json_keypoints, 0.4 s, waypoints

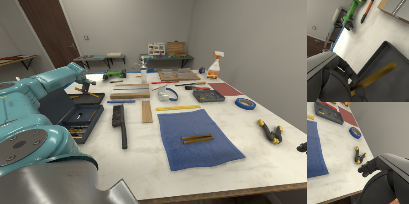R 456 -123 187, 0 0 -100, 100 0 0, 96, tips 15 -12 123, 21 106 124, 4 106 125. L 258 837 73, -27 19 -94, -54 -84 -1, 2, tips 18 -34 106, 18 -58 108, 6 -45 63. Base. Head 44 35. Camera 139 61 439, 59 57 -58, 69 -72 0
{"right": {"points": [456.4, -122.7, 306.5, 398.4, -122.7, 186.6, 514.4, -122.7, 186.5], "thumb": [15.0, -12.0, 123.1], "index": [21.2, 105.6, 124.3], "middle": [4.0, 106.3, 125.3]}, "left": {"points": [290.5, 813.9, 186.1, 252.2, 827.4, 72.7, 264.4, 846.1, 73.0], "thumb": [17.7, -34.1, 105.9], "index": [18.4, -58.3, 107.6], "middle": [6.3, -44.7, 62.8]}, "base": [0.0, 0.0, 0.000], "head": [0.767, 0.618]}

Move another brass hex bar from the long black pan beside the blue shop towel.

{"right": {"points": [456.6, -123.0, 306.3, 398.6, -122.9, 186.3, 514.6, -123.0, 186.3]}, "left": {"points": [331.4, 738.5, 213.1, 296.4, 743.8, 98.0, 307.3, 760.5, 97.2], "thumb": [17.7, -40.7, 102.9], "index": [19.5, -51.7, 103.6], "middle": [6.3, -44.7, 62.7]}, "base": [-0.1, 0.1, 0.000]}
